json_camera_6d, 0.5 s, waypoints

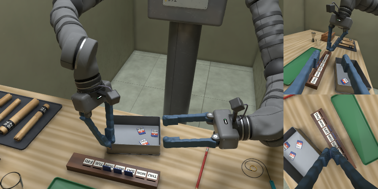R -94 126 662, 19 88 43, -59 45 -67, 1. L 70 94 620, -99 6 12, 6 -61 79, 60. Camera 613, 0 -79 -61
{"right": {"position": [-0.094, 0.126, 0.662], "rotation": [0.785, 0.120, -0.608, -0.588, 0.453, -0.670], "gripper": 0.001}, "left": {"position": [0.070, 0.094, 0.620], "rotation": [-0.121, -0.787, -0.605, 0.056, -0.614, 0.788], "gripper": 0.060}}

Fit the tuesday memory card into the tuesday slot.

{"right": {"position": [-0.127, 0.175, 0.667], "rotation": [0.940, -0.074, -0.334, -0.252, 0.511, -0.821], "gripper": 0.000}, "left": {"position": [0.070, 0.094, 0.620], "rotation": [-0.121, -0.788, -0.604, 0.053, -0.613, 0.789], "gripper": 0.060}}
